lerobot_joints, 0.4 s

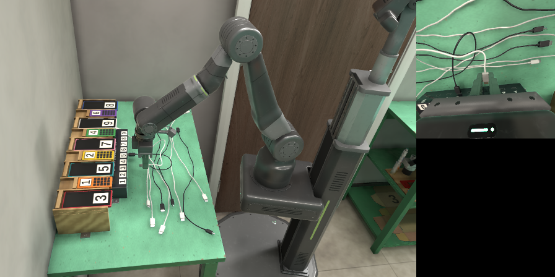R joints -19 38 91 0 52 7, 533 89 63, 0 -1 -100, -20 98 -1, 13. Torso joints 357. Camera 335 990 895, -1 -79 -61, -99 -7 11
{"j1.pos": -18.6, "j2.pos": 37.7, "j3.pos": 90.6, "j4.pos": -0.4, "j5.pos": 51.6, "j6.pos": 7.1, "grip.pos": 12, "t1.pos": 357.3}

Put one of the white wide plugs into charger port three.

{"j1.pos": -19.3, "j2.pos": 43.1, "j3.pos": 85.2, "j4.pos": 0.1, "j5.pos": 51.8, "j6.pos": 5.6, "grip.pos": 0, "t1.pos": 357.4}
